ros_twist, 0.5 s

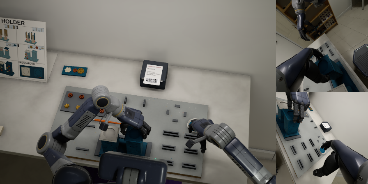R 409 -177 195, 0 0 -100, 87 50 0, 83, tips 15 -2 124, 24 95 126, 7 96 125, -10 40 66, -22 39 59. L 406 71 172, -1 -4 -100, 0 100 -4, 66, tips 15 -5 125, 24 -87 126, 7 -87 125, -10 -41 58, -21 -38 54. Base. Camera -411 -119 1621, 57 12 -81, 18 -98 -2

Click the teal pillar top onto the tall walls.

right_twist: {linear: {x: 0.000, y: 0.000, z: 0.000}, angular: {x: 0.00, y: 0.00, z: 0.00}}
right_gripper: {position: 0.083}
right_thumb: {thumb_x: 0.000, thumb_y: 0.000, thumb_z: 0.000}
right_index: {index_x: 0.000, index_y: 0.000, index_z: 0.000}
right_middle: {middle_x: 0.000, middle_y: 0.000, middle_z: 0.000}
right_ring: {ring_x: 0.000, ring_y: 0.000, ring_z: 0.000}
right_little: {little_x: 0.000, little_y: 0.000, little_z: 0.000}
left_twist: {linear: {x: 0.000, y: 0.000, z: 0.000}, angular: {x: 0.00, y: 0.00, z: 0.00}}
left_gripper: {position: 0.075}
left_thumb: {thumb_x: -0.002, thumb_y: 0.051, thumb_z: 0.002}
left_index: {index_x: 0.002, index_y: -0.032, index_z: 0.000}
left_middle: {middle_x: 0.000, middle_y: -0.030, middle_z: 0.003}
left_ring: {ring_x: 0.000, ring_y: 0.000, ring_z: 0.000}
left_little: {little_x: 0.000, little_y: 0.000, little_z: 0.000}
cmd_vel: {linear: {x: 0.000, y: 0.000}, angular: {z: 0.000}}
